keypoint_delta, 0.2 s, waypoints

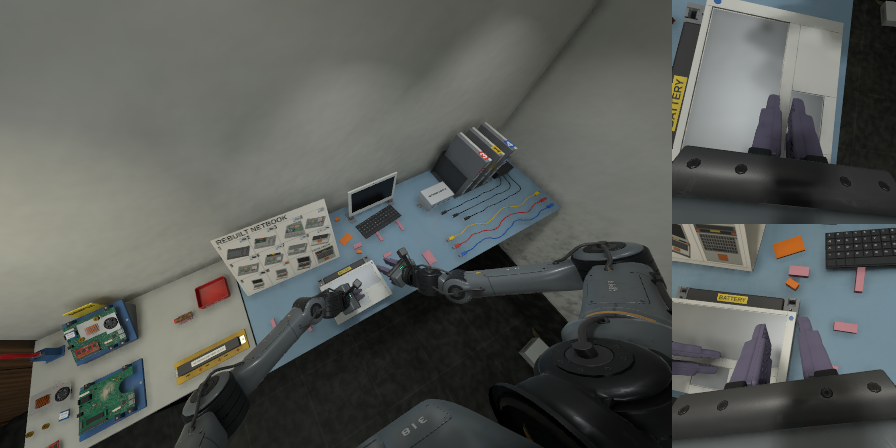R 182 831 256, -48 74 47, 71 0 71, 31. L 92 910 162, 56 78 29, 46 1 -89, 12. Base. Camera 967, 0 89 46, 100 0 0

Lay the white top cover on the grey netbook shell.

R500500500 L500502500495500510505500490 B500500500
